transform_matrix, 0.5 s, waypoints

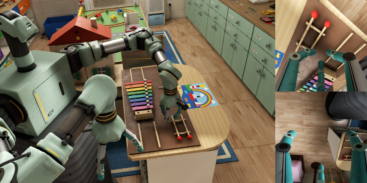R 428 -148 298, 0 0 -100, 0 100 0, 142, tips 0 -82 147, 71 41 147, -71 41 147. L 496 272 93, -1 1 -100, 1 -100 -1, 34, tips 0 25 146, 22 -12 146, -21 -13 146. Base. Camera 701 -541 863, -33 74 -59, 93 35 -7
right matrix: -1.000 0.000 -0.002 0.428 0.000 1.000 -0.001 -0.148 0.002 -0.001 -1.000 0.298; gripper: 0.142; thumb: 0.000 -0.082 0.147; index: 0.071 0.041 0.147; middle: -0.071 0.041 0.147
left matrix: 1.000 0.008 -0.008 0.496 0.008 -1.000 0.007 0.272 -0.008 -0.008 -1.000 0.093; gripper: 0.034; thumb: 0.000 0.025 0.146; index: 0.022 -0.012 0.146; middle: -0.021 -0.013 0.146
base: 0.000 0.000 0.000

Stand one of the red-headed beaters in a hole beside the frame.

right matrix: -1.000 0.000 -0.001 0.427 0.000 1.000 0.000 -0.148 0.001 0.000 -1.000 0.298
left matrix: 0.896 0.443 -0.001 0.558 0.443 -0.896 0.001 0.212 0.000 -0.002 -1.000 0.053; thumb: 0.000 0.026 0.146; index: 0.022 -0.013 0.146; middle: -0.021 -0.012 0.147
base: 0.000 0.000 -0.001
